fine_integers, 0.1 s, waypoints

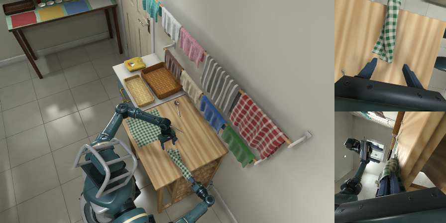R 504 -63 24, -13 99 0, 51 7 -86, 5. L 473 159 94, 1 -26 -97, -100 0 -1, 70. Base. Camera 72 -460 1510, 30 50 -81, 88 -48 3
50437,-6319,2369,-14908,-5189,-3210,544,47267,15926,9432,20824,-20923,2876,7035,0,0,0

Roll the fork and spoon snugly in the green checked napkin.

50592,-6310,2405,-15361,-3398,-1369,480,47252,15887,9430,20851,-20938,2787,7035,5,-53,0
